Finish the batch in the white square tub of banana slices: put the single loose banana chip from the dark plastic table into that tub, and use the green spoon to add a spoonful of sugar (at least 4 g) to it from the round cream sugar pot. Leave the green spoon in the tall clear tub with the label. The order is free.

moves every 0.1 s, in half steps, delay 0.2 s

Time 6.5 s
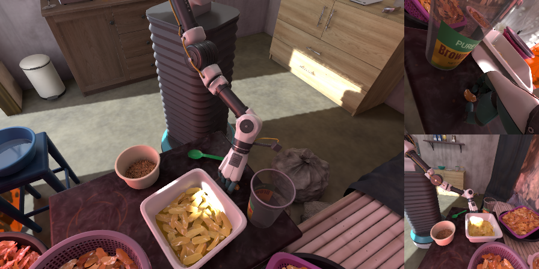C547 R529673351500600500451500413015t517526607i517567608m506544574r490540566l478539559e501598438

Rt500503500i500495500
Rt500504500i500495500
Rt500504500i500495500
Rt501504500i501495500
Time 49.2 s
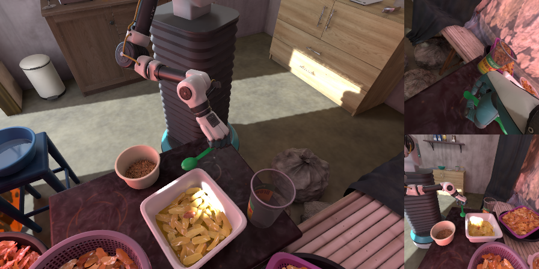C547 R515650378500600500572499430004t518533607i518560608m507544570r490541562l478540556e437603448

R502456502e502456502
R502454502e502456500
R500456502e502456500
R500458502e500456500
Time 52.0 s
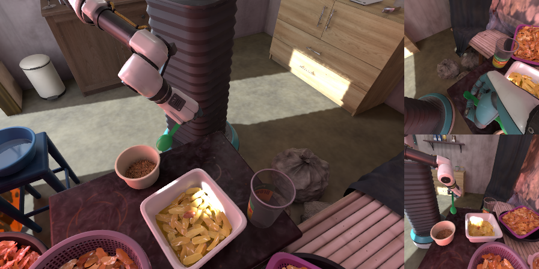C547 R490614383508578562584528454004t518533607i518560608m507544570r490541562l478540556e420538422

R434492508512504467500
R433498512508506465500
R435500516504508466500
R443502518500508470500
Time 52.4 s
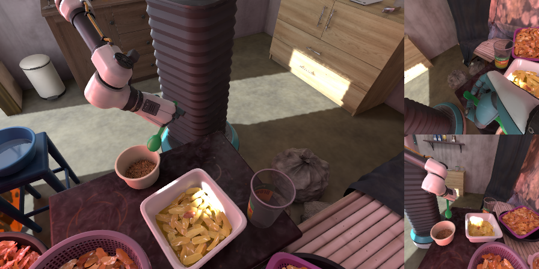C547 R477613384525567570588515454004t518533607i518560608m507544570r490541562l478540556e419532421

R457502517498506476500
R477500512499502486500
hold
hold
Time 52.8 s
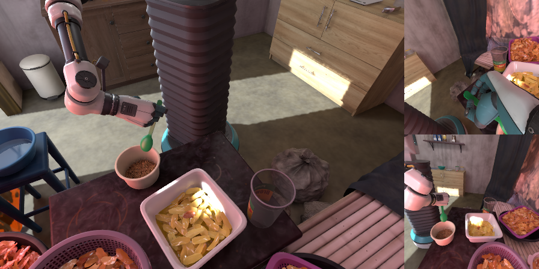C547 R467614387541561568587497450004t518533607i518560608m507544570r490541562l478540556e417534423

hold
hold
hold
R504494504
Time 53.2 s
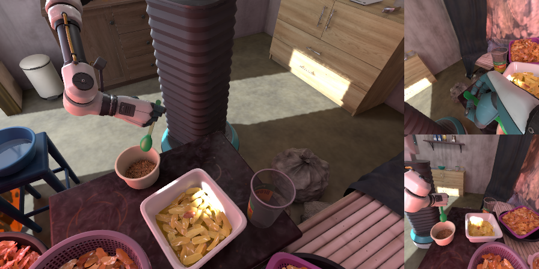C547 R467614387541560568587497450004t518533607i518560608m507544570r490541562l478540556e417535423

hold
hold
hold
R502510498504510498500
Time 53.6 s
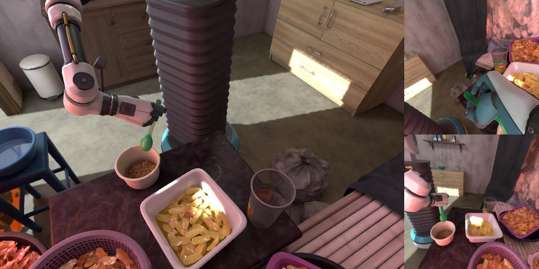C547 R467614387541560568587497450004t518533607i518560608m507544570r490541562l478540556e417535423

R503524492506518494500
R503542488509528489500
R505550484509532487500
R505554484511534487500
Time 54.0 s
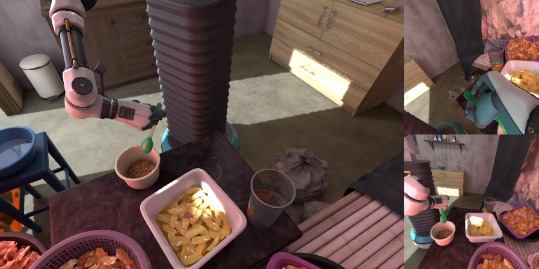C547 R467617385549557566582496443004t518533607i518560608m507544570r490541562l478540556e417539425

R505552484509534489500
R503544488506526494500
R501536490502520498500t498503498i501494497
R499528490498514502500
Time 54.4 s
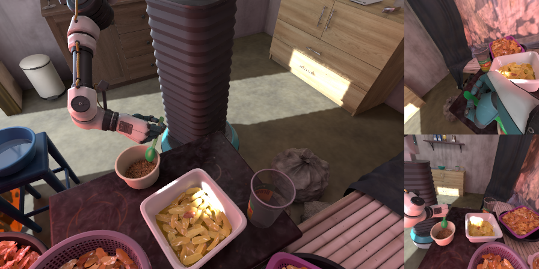C547 R468628381567548557567494426004t518533607i518560608m507544570r490541562l478540556e423554429

R495526490494512504500t499504497i502493496m500500499
R495524490492510505500
R495524492492510507500t500506497i502492495r499501499l501501499
R496520494491502511500
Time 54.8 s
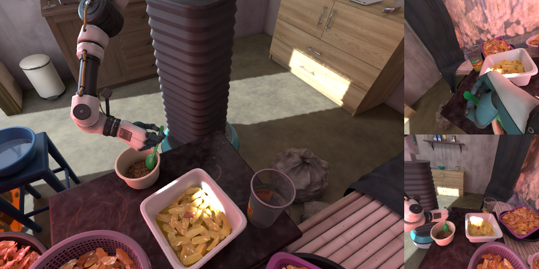C547 R468635378572549549559493420004t517533606i519560608m507544569r490541562l478540556e428559429

R496518498489496517500t499507497i501491495m500500499r500501498
R496516500487490519500
R492518505485486523500
R492516503483486523500m500500499l500500499
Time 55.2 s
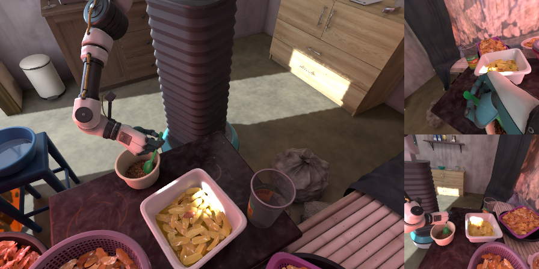C547 R466641377568557545559493420004t517533607i519559608m507544568r490542560l479541555e432561428

R492516505483486523500
R492518507483488521500
R492518507483488519500
R493516508481490519500
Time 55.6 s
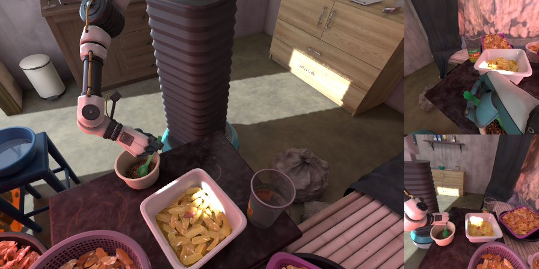C547 R464646377554572544568494427004t517533607i519559608m507544567r490542560l479541554e429560429

R493514508481488521500
R497508514479488523500
R503500520475484524500
R506496526473482522500t501508496m500500499
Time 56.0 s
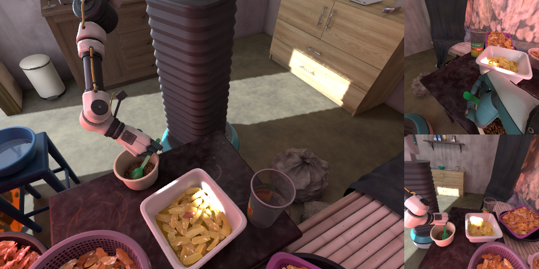C547 R461650378540583538574495433004t517533607i519560608m507544567r490542559l479540554e424558432

R506494524473480520500
R502496524473478518500t501509495i501490495
R499496522473476518500
R495498520473476516500t502511494i502489494m500501499r499500499l500500499
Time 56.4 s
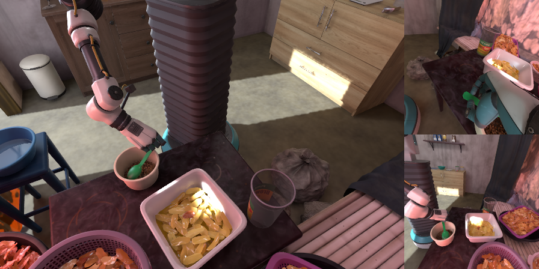C547 R461650382522594526583496444004t516532607i519559608m507544566r490542559l479540554e415550434

R491500521473474514500
R487502521475474512500t502512493i503488493r500501498
R485500519475472512500
R483496521475472512500t501514492i501486492m500500499l500501499
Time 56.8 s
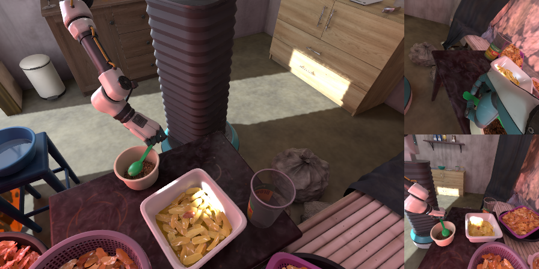C547 R459651385509599510592496460005t517532607i519559608m507545565r490542559l478540553e411543433

R483490523477472512500t501515492
R483486523479474509500
R487484519484478507500t502517490i501485490m500500499r500500499
R493488510490486505500
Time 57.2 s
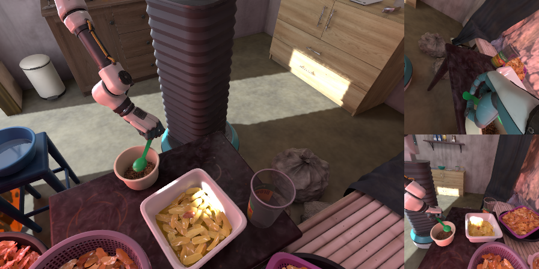C547 R455651389501600494598498479004t517532607i521559608m507545565r490543557l478541552e410536431

hold
hold
hold
hold
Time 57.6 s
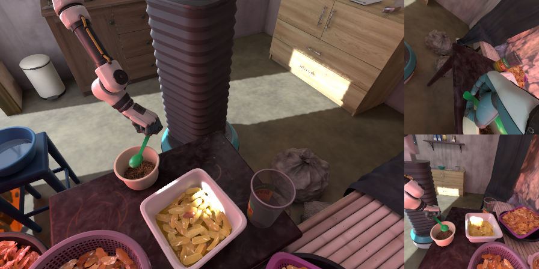C547 R453650390499599488599500488005t517532608i518559608m507545564r490543557l478541552e411530428

hold
hold
R500494502
Ri503485492m500501499r499501499l500500499
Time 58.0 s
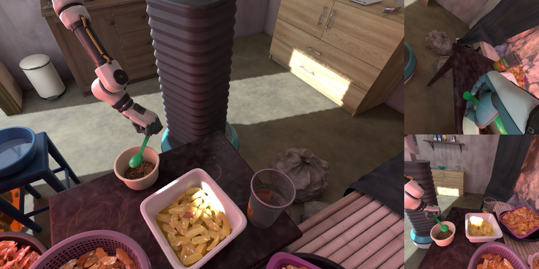C547 R453650390499599488599499488005t517532608i518558608m507545564r490543557l478541552e411530428

hold
hold
R504486498510502501500
R504478496522502503500
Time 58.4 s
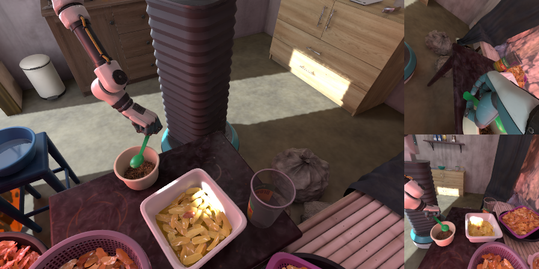C547 R453649390499599488599499488005t517532608i519558608m507546563r490543556l478541551e411530428

R505470492532504504500
R507466490536504504500
R507464490538506504500
R505464492538506504500
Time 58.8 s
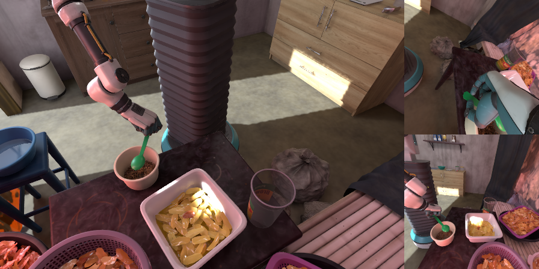C547 R453646390497600504599503486005t517532608i519558608m507546563r489543556l478541551e413528425

R504466494538506506500
R503466492538506506500
R505468492538506504500
R509470491538508502500t502518488i502486492
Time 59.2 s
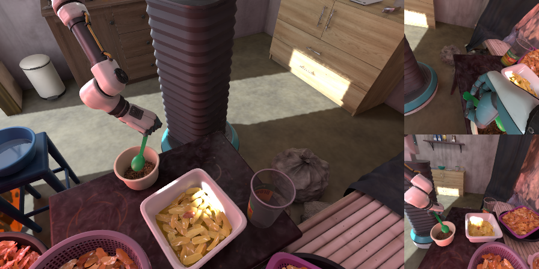C547 R454639388495595531598510484005t517532608i519558608m507546563r489543556l478541551e414531424

R513478489534514498500
R517486487532520496500
R521494487526526492500
R525500486521530489500
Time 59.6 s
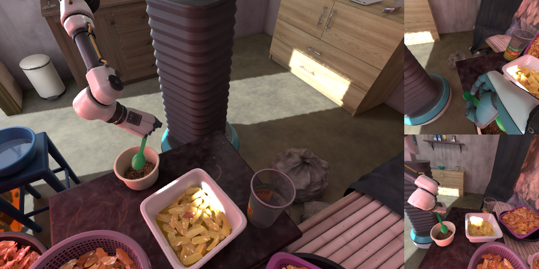C547 R456634387499584554597514479005t517532608i519559609m507546563r489543556l478541551e418542426

R527506486517532489500
R527508486515532489500
R523514486511530491500
R515520487508526493500
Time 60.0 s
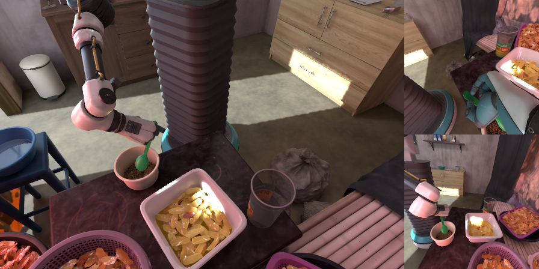C547 R461635384517575564592512462005t517533607i519559609m507546563r489543556l478541551e425552426

R507526490502518498500
R501528492496510502500t503517490i502484490
R498526494490502507500
R496524496487496511500
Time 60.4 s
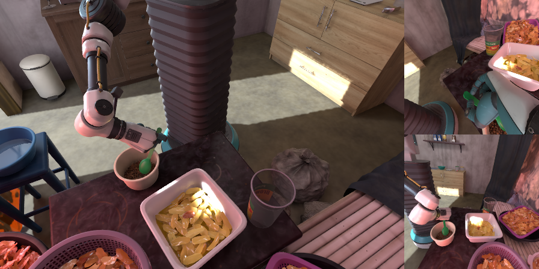C547 R464640381530571564585511448005t517533607i519559609m507546563r489543556l478541551e431558426

R492518499485492515500
R492516503485492515500
R490514503483490515500
R488514503483490515500
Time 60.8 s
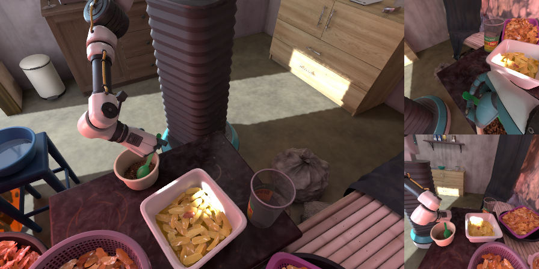C547 R462646379523578558585513449005t517533607i521559609m507546563r489543556l478541551e433560426

R488510503485490513500
R490508505487490511500
R494504504
R500500504496498502500
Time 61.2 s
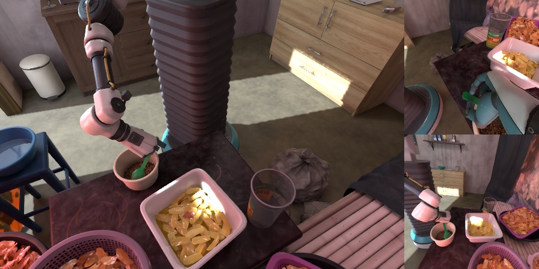C547 R459649379512586550587515454004t517533607i521559609m507546563r489543556l478541551e429559429

hold
hold
hold
hold
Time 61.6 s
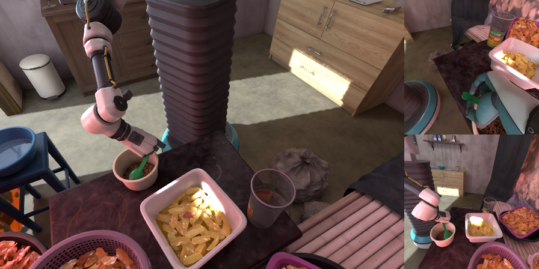C547 R459650379509587548588516455005t517533607i521559609m507546563r489543556l478541551e427558429

R502496504t504517490i501484489
hold
R502496504
hold
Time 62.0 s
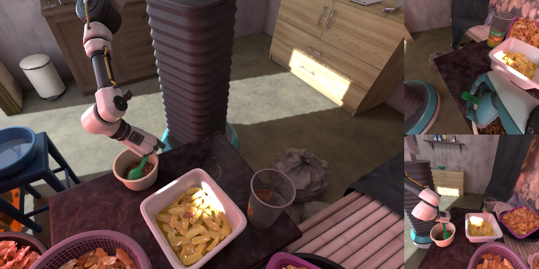C547 R459650379509587548588516455005t518532607i519559609m507546563r489543556l478541551e427558429

Ri503485490
hold
hold
hold
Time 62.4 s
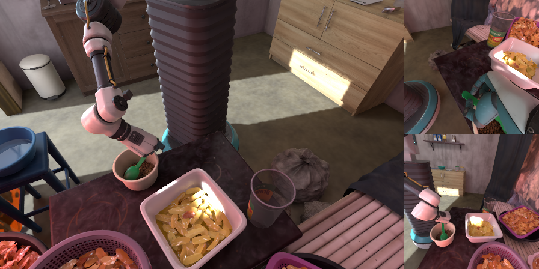C547 R459650379509587548588516455005t520532607i519559609m507546563r489543556l478541551e427558430

hold
hold
hold
hold
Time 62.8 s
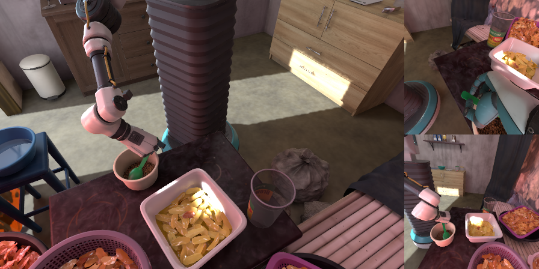C547 R459650379509587548588516455005t520532607i520559609m507546563r489543556l478541551e427558430

hold
hold
hold
hold
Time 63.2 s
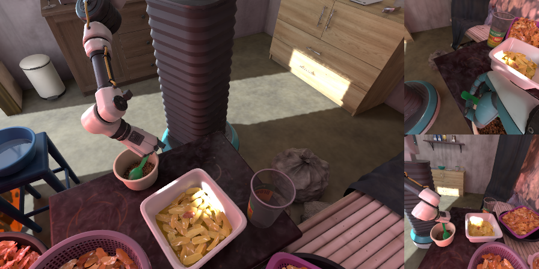C547 R459650379509587548588516455005t520532607i520559609m507546563r489543556l478541551e427558430

hold
hold
hold
hold
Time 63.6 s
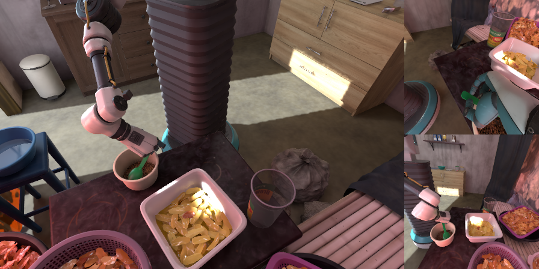C547 R459650379509587548588516455005t520532607i520559609m507546563r489543556l478541551e427558429

hold
hold
hold
hold
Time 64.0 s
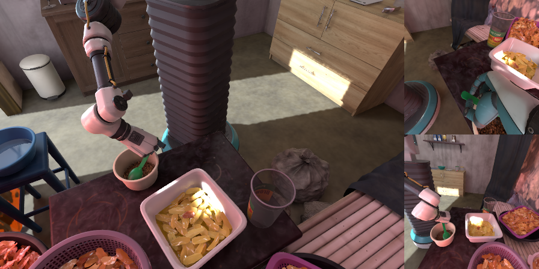C547 R459650379509587548588516455005t520532607i520559609m507546563r489543556l478541551e427558430

hold
hold
hold
hold
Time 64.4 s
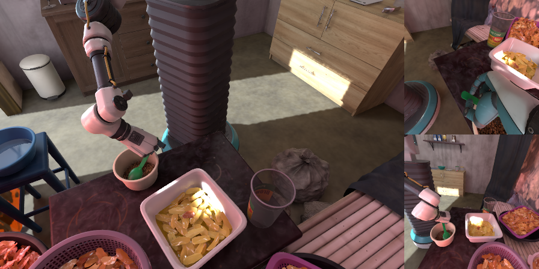C547 R459650379509587548588516455005t520532607i520559609m507546563r489543556l478541551e427558430

hold
hold
hold
hold
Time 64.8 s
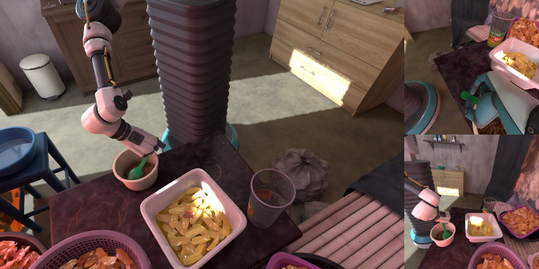C547 R459650379509587548588516455005t520532607i520559609m507546563r489543556l478541551e427558430

hold
hold
hold
hold
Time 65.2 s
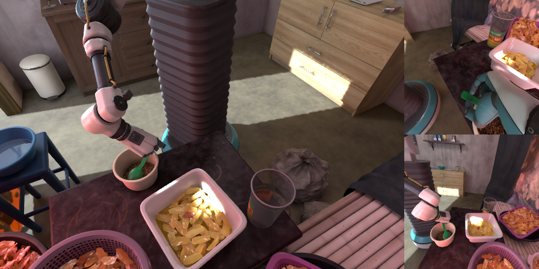C547 R459650379509587548588516455005t520532607i520559609m507546563r489543556l478541551e427558430

hold
hold
hold
hold
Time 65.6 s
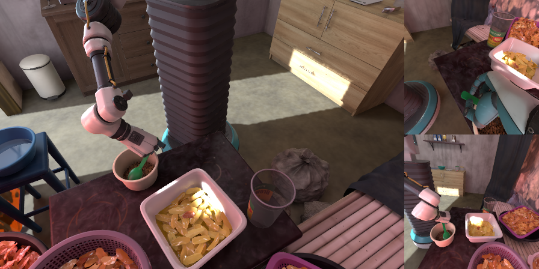C547 R459650379509587548588516455005t520532607i520559609m507546563r489543556l478541551e427558430

hold
hold
hold
hold
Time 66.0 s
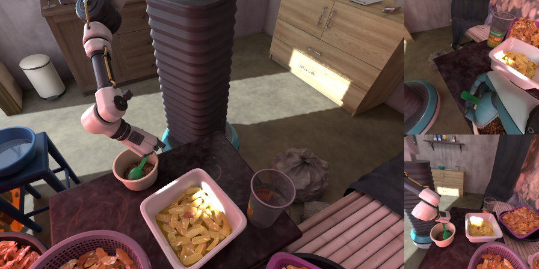C547 R459650379509587548588516455005t520532607i520559609m507546563r489543556l478541551e427558430

Rt500517490i501484489
hold
hold
hold
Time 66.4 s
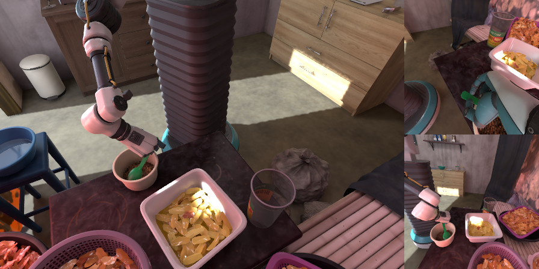C547 R459650379509587548588516455005t519532607i520559609m507546563r489543556l478541551e427558430

hold
hold
hold
hold
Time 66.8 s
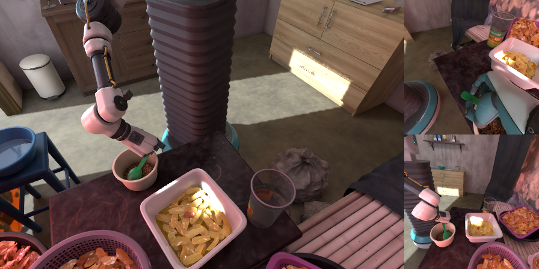C547 R459650379509587548588516455005t519532607i520559609m507546563r489543556l478541551e427558430

hold
hold
hold
hold
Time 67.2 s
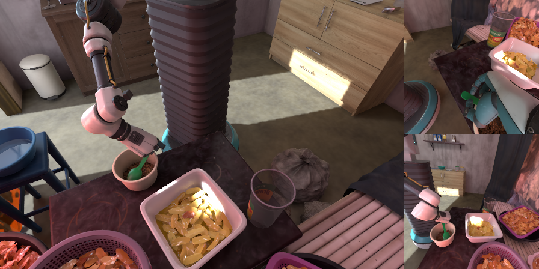C547 R459650379509587548588516455005t519532607i520559609m507546563r489543556l478541551e427558430

hold
hold
hold
hold
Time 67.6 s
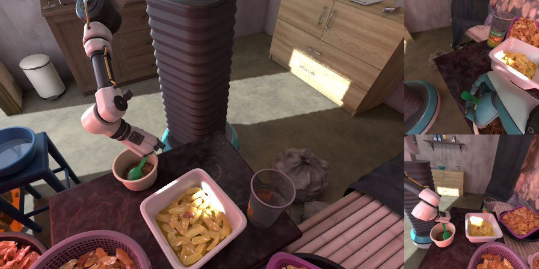C547 R459650379509587548588516455005t519532607i520559609m507546563r489543556l478541551e427558430

hold
hold
hold
hold
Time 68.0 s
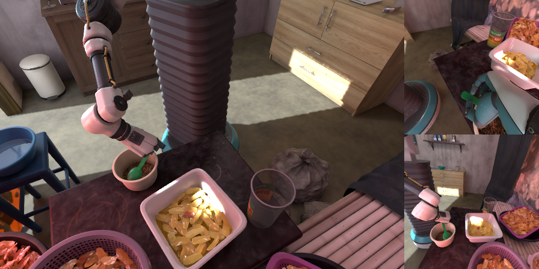C547 R459650379509587548588516455005t519532607i520559609m507546563r489543556l478541551e427558430

hold
hold
R504484498506506494500
R506472494509514485500
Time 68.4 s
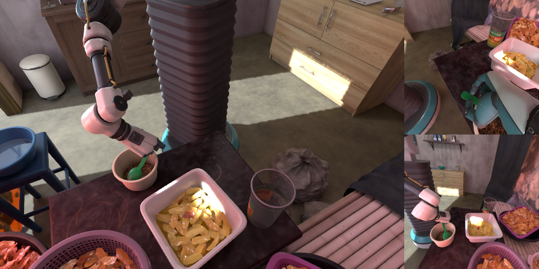C547 R459650379509587548588516455005t519532607i520559609m507546563r489543556l478541551e427558430

R505464490513522479500
R505460490517524477500
R507456490518526475500
R507456492516526475500
